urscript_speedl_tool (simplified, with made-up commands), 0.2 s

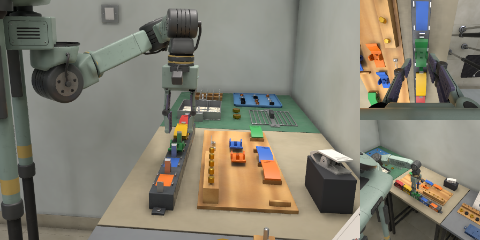R 2 254 948, -1 100 -2, -99 -1 11, 41. Base. Camera 350, 0 25 97, 100 -1 0

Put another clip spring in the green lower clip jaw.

speedl(in_tool([-0.153, -0.082, -0.018, 0.02, 0.34, -0.01]), a=5)
rq_move(226)
set_base([0.000, 0.000, 0.00])
